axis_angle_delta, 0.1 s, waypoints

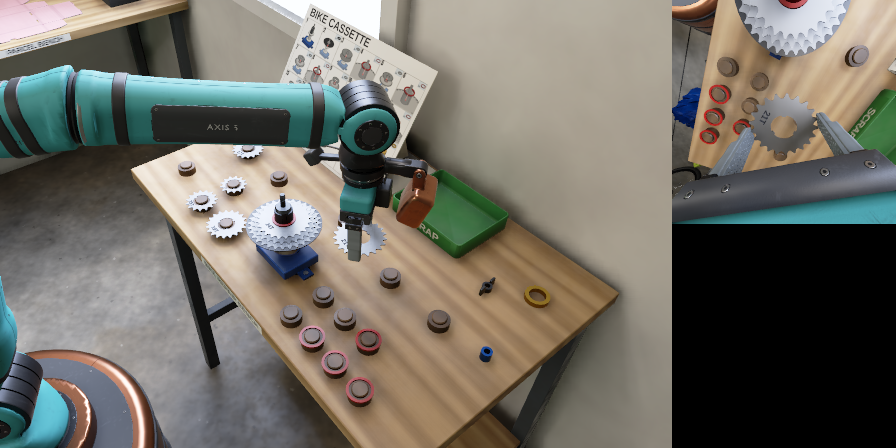R 614 -428 140, 0 -1 -100, 87 49 -1, 87. Base. Camera 97 -847 789, 54 49 -69, 68 -73 0

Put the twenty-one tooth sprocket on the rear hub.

position: -2.4 10.0 4.0; rotation: 0.23 0.02 0.97 0.8; gripper: 7.7
base: 0.0 0.0 0.0
